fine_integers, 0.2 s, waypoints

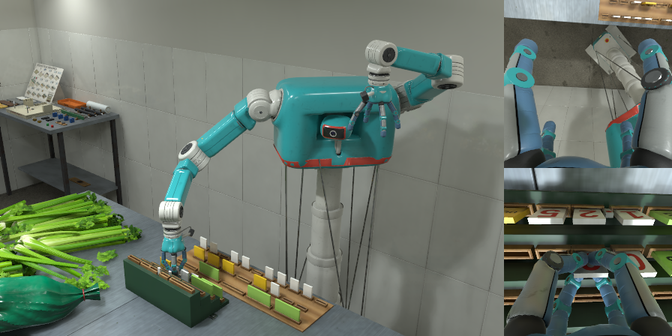R 253 -610 79, 7 1 -100, 100 -3 7, 6, tips 0 -9 122, 9 0 123, 0 10 123, -9 0 123. L 419 -2 621, 0 0 -100, 0 -100 0, 126, tips 0 73 123, 73 0 123, 0 -73 123, -73 0 123. Base. Camera 1857 -574 1063, -92 13 -36, 14 99 1
25282,-61008,7884,22257,21554,933,574,0,-885,12170,871,0,12282,0,1029,12289,-945,0,12285,41873,-184,62092,31413,0,-26,12610,0,7272,12312,7278,0,12309,0,-7278,12309,-7280,0,12308,0,0,0

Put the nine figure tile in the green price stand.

25257,-61011,7826,22272,21555,930,776,0,-1041,12178,1081,0,12287,0,1242,12296,-1110,0,12291,41890,-192,62086,31412,-6,-18,12610,0,7273,12312,7278,0,12309,0,-7278,12309,-7280,0,12308,1,-1,-4
